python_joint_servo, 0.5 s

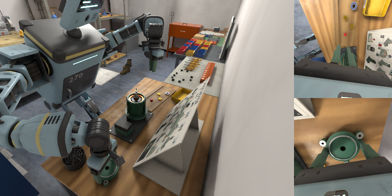R joints 115 51 -96 89 -92 81 -149, 560 -324 22, 0 1 -100, 12 -99 -1, 91. L joints 152 39 -109 102 -64 88 126, 491 192 230, 0 -2 -100, 93 -38 1, 15. Torso joints 381. Base. Camera 821 -518 579, -37 73 -58, 88 47 4
right.servo_j([2.015, 0.885, -1.668, 1.546, -1.602, 1.417, -2.600])
right.gripper.move(0.091)
left.servo_j([2.653, 0.684, -1.898, 1.774, -1.122, 1.529, 2.191])
left.gripper.move(0.015)
torso.move(0.381)
base.move(0.000, 0.000, 0.000)

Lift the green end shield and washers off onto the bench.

right.servo_j([2.002, 0.881, -1.670, 1.538, -1.610, 1.404, -2.603])
right.gripper.move(0.080)
left.servo_j([2.613, 0.317, -1.844, 1.575, -1.057, 1.475, 2.348])
left.gripper.move(0.046)
torso.move(0.379)
